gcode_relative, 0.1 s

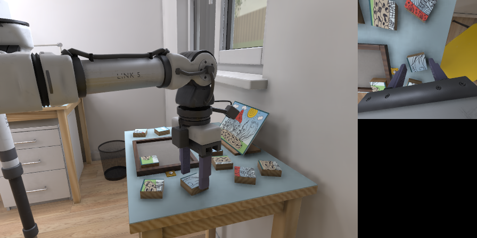R 648 -285 771, 0 0 -100, 25 -97 0, 58. Base. Camera 504 -657 1013, 27 92 -28, 96 -29 -2

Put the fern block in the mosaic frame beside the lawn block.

G4 P0
